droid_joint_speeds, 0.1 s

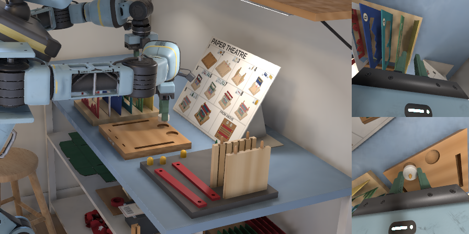R joints 117 0 -90 62 87 -87 72, 579 33 844, 0 1 -100, -19 -98 -1, 35. L joints 122 44 -83 83 90 -97 -47, 590 291 932, 1 0 -100, 100 7 1, 22. Torso joints 357. Base. Camera -74 -1633 1535, 36 86 -36, 93 -37 3

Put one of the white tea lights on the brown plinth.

[-0.02, -0.02, -0.05, -0.04, 0.01, 0.06, -0.01, 0.73, 0.00, 0.00, 0.00, 0.00, 0.00, 0.00, 0.00, 0.80, 0.001, 0.000, 0.000, 0.00]
